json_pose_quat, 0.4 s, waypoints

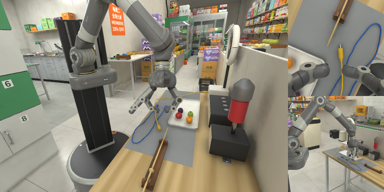R 612 192 873, 18 -15 -97, -54 -84 3, 21, tips 0 -23 158, 30 125 156, 0 21 160, -30 125 156. Camera 1009 -114 1159, -80 45 -39, 51 86 -6
{"arm": {"position": [0.612, 0.192, 0.873], "rotation": [0.048, 0.954, -0.275, 0.108], "gripper": 0.021, "thumb": [0.000, -0.023, 0.158], "index": [0.030, 0.125, 0.156], "middle": [0.000, 0.021, 0.160], "ring": [-0.030, 0.125, 0.156]}}

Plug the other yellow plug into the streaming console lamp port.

{"arm": {"position": [0.617, 0.172, 0.845], "rotation": [0.067, 0.916, -0.379, 0.113], "gripper": 0.020}}
